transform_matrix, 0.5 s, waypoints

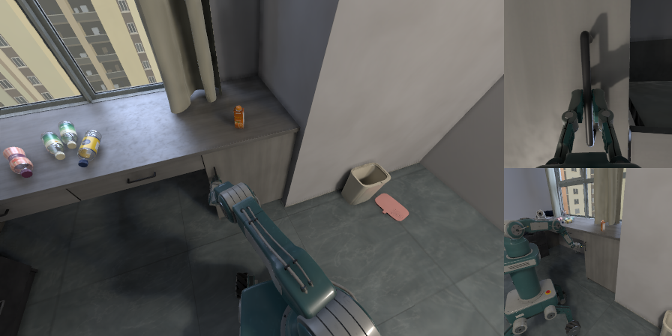R 692 352 158, 91 16 -38, -17 98 0, 9. Base. Head 0 50. Camera 19 157 1040, 64 0 -77, 0 -100 0
matrix: -0.371 -0.175 0.912 0.692 -0.066 0.985 0.162 0.352 -0.926 0.000 -0.377 0.158; gripper: 0.009
base: 0.000 0.000 0.000
head: 0.001 0.872

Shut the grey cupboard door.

matrix: -0.363 -0.177 0.915 0.697 -0.065 0.984 0.164 0.353 -0.930 0.000 -0.369 0.160; gripper: 0.032
base: 0.000 0.001 0.000
head: -0.002 0.872
